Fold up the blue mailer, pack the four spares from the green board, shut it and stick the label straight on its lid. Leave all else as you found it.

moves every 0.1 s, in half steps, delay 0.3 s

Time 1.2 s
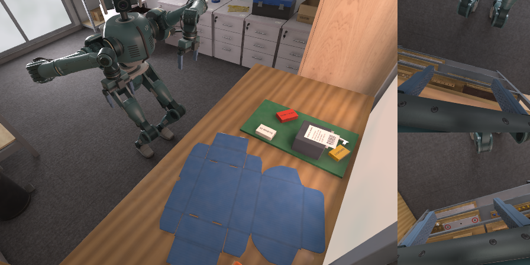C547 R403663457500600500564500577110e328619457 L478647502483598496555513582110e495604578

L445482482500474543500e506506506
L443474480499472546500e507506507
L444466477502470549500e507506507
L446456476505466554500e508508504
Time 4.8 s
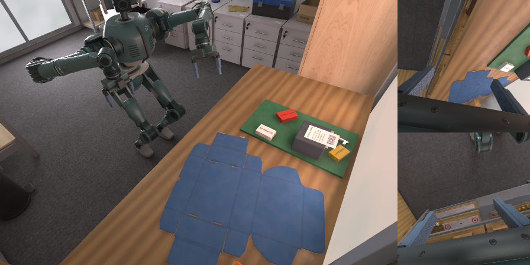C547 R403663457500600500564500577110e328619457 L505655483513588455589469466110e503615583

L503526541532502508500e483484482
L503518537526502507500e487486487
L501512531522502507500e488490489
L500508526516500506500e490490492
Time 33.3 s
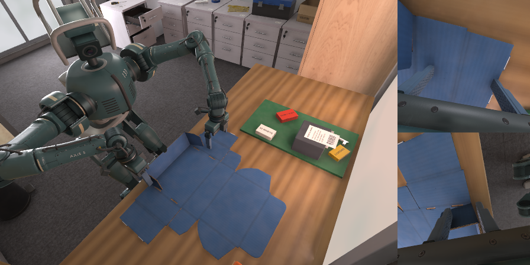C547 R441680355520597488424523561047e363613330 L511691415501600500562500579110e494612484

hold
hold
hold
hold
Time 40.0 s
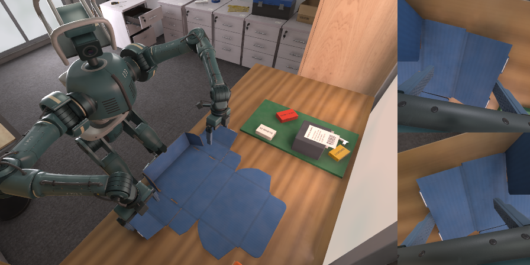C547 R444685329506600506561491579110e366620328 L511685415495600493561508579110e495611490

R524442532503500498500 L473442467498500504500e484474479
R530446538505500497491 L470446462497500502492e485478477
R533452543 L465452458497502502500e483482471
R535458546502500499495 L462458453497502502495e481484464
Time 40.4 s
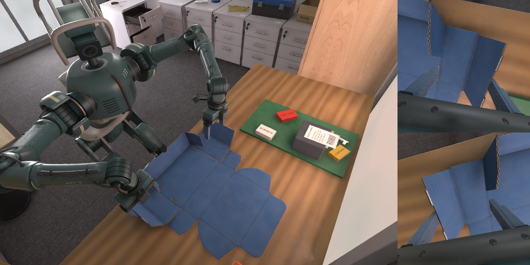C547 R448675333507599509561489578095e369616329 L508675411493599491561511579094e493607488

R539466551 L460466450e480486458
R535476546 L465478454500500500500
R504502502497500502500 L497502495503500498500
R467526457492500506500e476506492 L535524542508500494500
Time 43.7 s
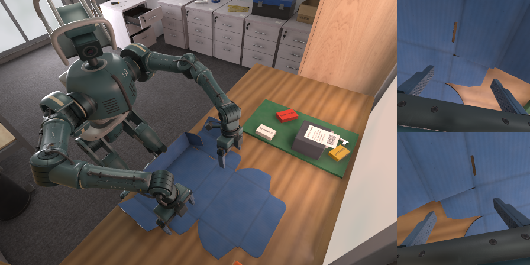C547 R476687324512599498561495579110e395620335 L523686386505599489561506579109e486623458

R503522505 L498524497
R506514508 L494514492
R509508511 L491506489
R512506514e512496507 L487506484
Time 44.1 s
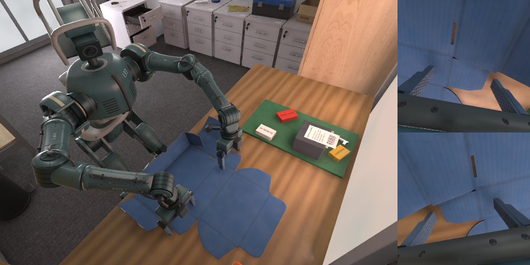C547 R476690325511599498561495579110e396621335 L523690386505599489561506579109e486625458

R514506517 L487504484
L492504488
hold
hold
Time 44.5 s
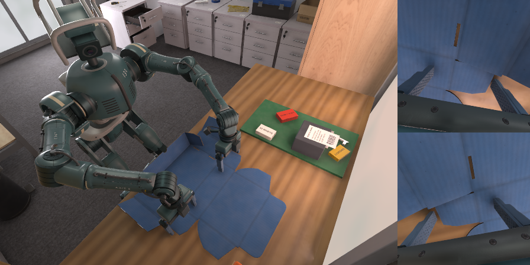C547 R477691326511599496562496579110e398621336 L522691384506599490561504579110e485626456

R506496508 L493494493
R506486508 L493484493
R507474510 L492474491
R508466512 L491470489
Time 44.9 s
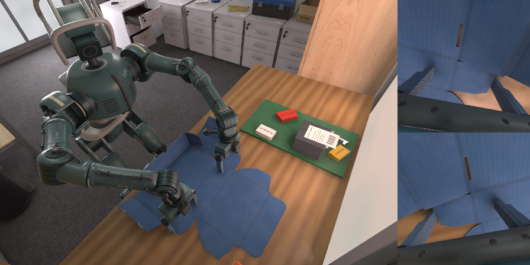C547 R477691327510599496562497579110e398621337 L521691384506599491561504579110e484626455

R512464514 L488468486
R513466516 L486466483
R514472517 L485472484
R512480514 L489482488
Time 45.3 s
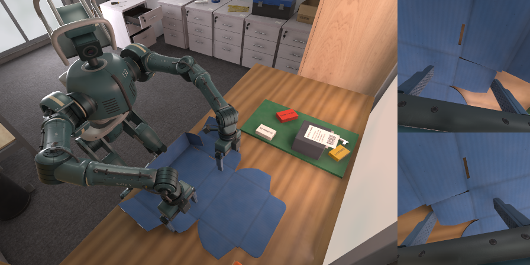C547 R478687327511599496561496579110e398619337 L521687384506599490561504579110e484624456

R499502498507498496500 L499504503494502506500e508492512
R486522483511498491490 L514522517489502509490
R482536476517500486500 L520536523483502514500
R487536480521500484500 L518536519480500513500
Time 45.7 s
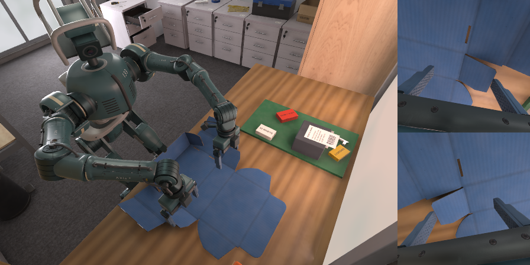C547 R479681329511599496561496579110e399617338 L519680381506599490561504579110e482622454

R492524488514498488500 L509522511487500509500
L502508503
R500500500502500499500 L500500500498500501500
hold
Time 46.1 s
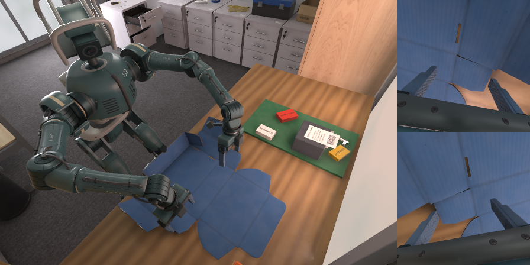C547 R476687326518598506560485578100e392623333 L522686385499598481561516577100e489624463

L500500500
hold
hold
hold
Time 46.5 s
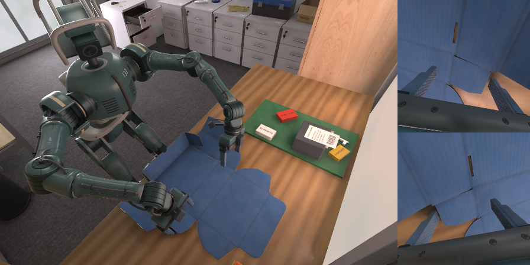C547 R476689324521597510559479578100e391624332 L523688386496597477561521577100e490625464

R504502507 L493502493
R508500512500500500493 L488500486498500501493
R507486510505500497500e499490503 L491486489496502505500
R506470508509498492488 L493470493491502508484
R508462512512498489500 L489464488488502511500
R515462519514498488483 L483464482486502512483
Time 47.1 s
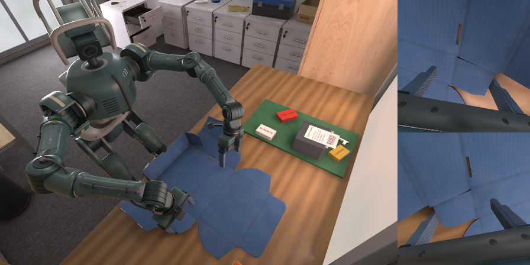C547 R477689325521597510559479578099e391624333 L522688385496597477561521577100e489625463

R519464521512498492500 L483466478489502509500
R523466528508498494479 L480466473492502506480
R525476534507500496500 L475476469495500503500
R522488533505500497479 L473488470497500502479
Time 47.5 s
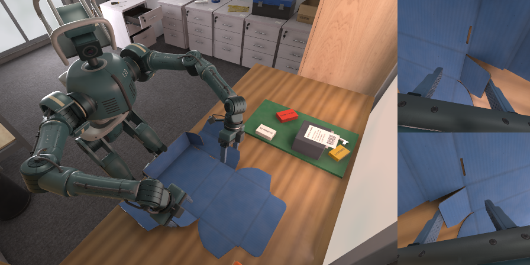C547 R477683326526595516558472577079e389622332 L521682383491595471560528575079e490624465

R522502533 L475502469e486500478
R523514531502500499500 L477512469497500502500e487504477
R525526531503500498500 L475524469
R527534533 L475534469497500502500
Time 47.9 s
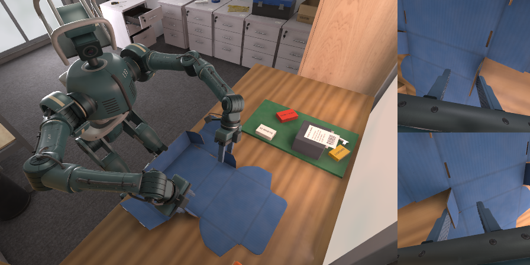C547 R482677332529593521556465575050e392622334 L516676378487593467559534573050e488623462

R524542529e523510509 L477544469
R517542522501500497500 L482542476
R504510502 L497510495
R488474486500500500500 L511472512
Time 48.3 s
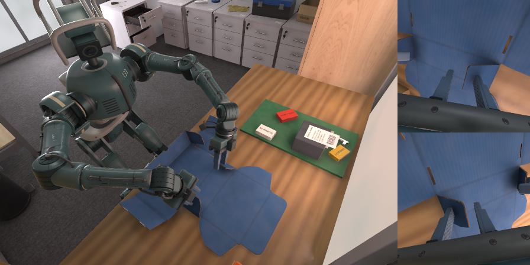C547 R488681340530592523556463574040e396624335 L510680370486592465559537572039e485625457

R481456474498500501500 L522456526502500499500
R476462471498500501512 L524464532502500499512
R477472469498500501500 L525472531502500499500
R478480471498500501524 L522480529502500499524
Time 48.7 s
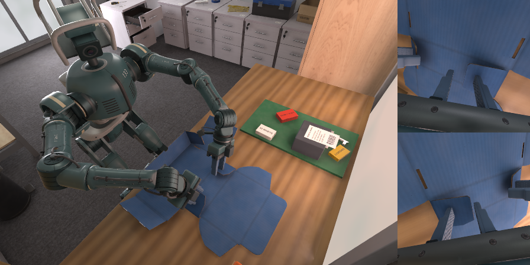C547 R489683342531592523555463574040e397624335 L509682368485592464559537572039e485627456

R480488473498500501500 L519490526502500499500
R480498477 L518496524502500499500
R488500486498500501500 L512500514e503492505
hold
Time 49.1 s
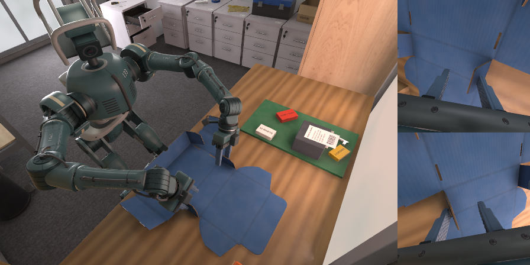C547 R484677335530593522556464575058e393622334 L514676375486593465559536572057e487623461

hold
hold
hold
R499492498497500502496 L492468527503514491497
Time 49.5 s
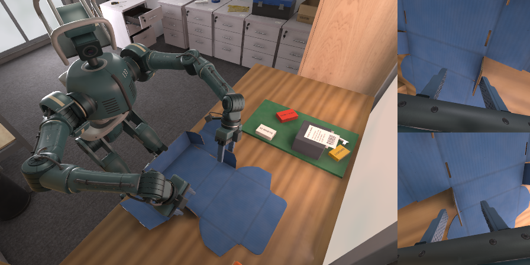C547 R481676332530593521556465575064e391622333 L517676378487593466559535573063e488622463

R497484495494500506490 L480438549507530481510
R497480495493500507500 L469440544507544478506
R497482495492500506500e508478509 L458470520507552481509
R497486492493500504500 L451492499505558482500
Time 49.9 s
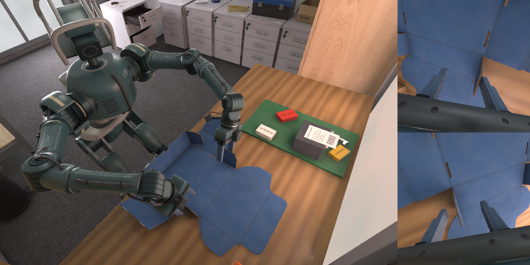C547 R481676332529593520556466575060e391621333 L516674380488594468563533571060e489620465

R497482495493500504494 L447500492503562483509e491488489
R498486497493500507500 L443504487502564484500e489490483
R499490496493500507500 L445504486502566484509e489494483
R501494494493500507500 L446504488503566486500
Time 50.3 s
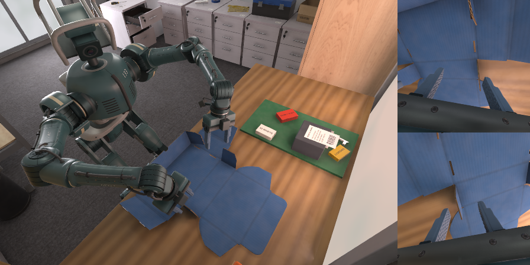C547 R481672331525596515557473577054e392617335 L508665386492597475588519543075e489612471

R501496494493500507493 L446504488504564488509
R504498495491502508500 L446508488504564488500
R504500495491502508500 L448508487502564489508e487502477
R504504495491500508500 L455516489502556492500e488502479
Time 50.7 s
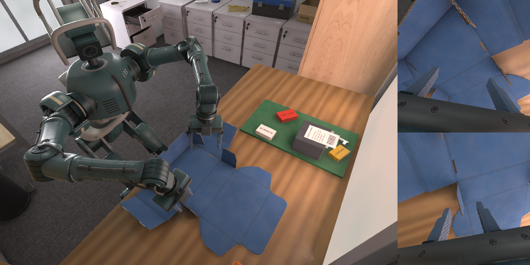C547 R480670330521597511559479578048e395615337 L498666383492598480600509503093e487611468

R504506495491500508494 L461526492503546493500
R507508496493500507500 L475546495502530496500
R507508496493500507500 L485564496501518497500
R507508496492500510500 L494578499
